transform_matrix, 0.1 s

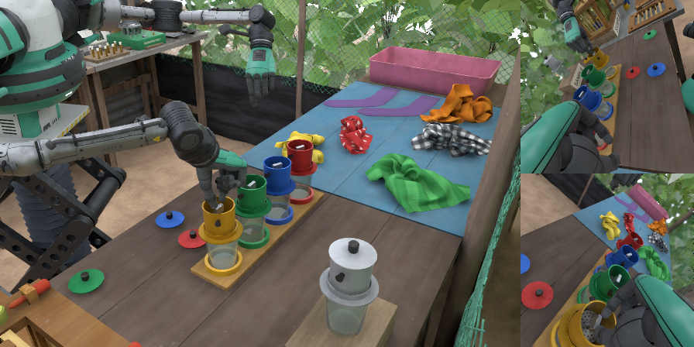R 471 -225 179, -1 -1 -100, 44 90 -2, 3, tips 15 33 124, 16 61 125, 7 43 72, -10 41 63, -22 40 57. L 507 196 221, 0 0 -100, 0 100 0, 5, tips 15 -32 124, 15 -61 125, 6 -44 74, -10 -40 66, -21 -39 60. Base. Camera 610 -924 649, -7 86 -51, 100 7 -1
right matrix: -0.899 0.438 -0.013 0.471 0.438 0.899 -0.015 -0.225 0.005 -0.019 -1.000 0.179; gripper: 0.003; thumb: 0.015 0.033 0.124; index: 0.016 0.061 0.125; middle: 0.007 0.043 0.072; ring: -0.010 0.041 0.063; little: -0.022 0.040 0.057
left matrix: -1.000 0.000 0.000 0.507 0.000 1.000 -0.001 0.196 0.000 -0.001 -1.000 0.221; gripper: 0.005; thumb: 0.015 -0.032 0.124; index: 0.015 -0.061 0.125; middle: 0.006 -0.044 0.074; ring: -0.010 -0.040 0.066; little: -0.021 -0.039 0.060
base: 0.000 0.000 0.000

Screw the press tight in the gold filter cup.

right matrix: -1.000 -0.021 -0.012 0.471 -0.020 1.000 -0.007 -0.223 0.012 -0.007 -1.000 0.179; gripper: 0.004; index: 0.015 0.061 0.125; middle: 0.006 0.044 0.074; ring: -0.010 0.041 0.064; little: -0.022 0.040 0.058
left matrix: -1.000 0.000 -0.001 0.507 0.000 1.000 -0.002 0.196 0.001 -0.002 -1.000 0.221; thumb: 0.015 -0.033 0.124; index: 0.015 -0.062 0.125
